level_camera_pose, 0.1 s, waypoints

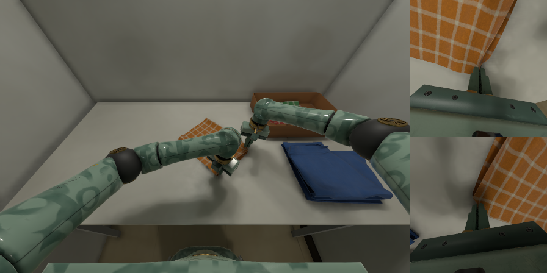R 205 526 409, -9 99 -4, -98 -9 17, 3. L 62 523 268, -1 100 6, 74 5 -67, 2. Base. Head 0 49. Camera 552, 0 75 66, 100 0 0
R551632352491599496402491517003 L515631317499600506574505433002 B500500500 E500500

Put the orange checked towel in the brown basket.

R550627354489599493405491529005 L514626319499600506574505433000 B499499500 E501500
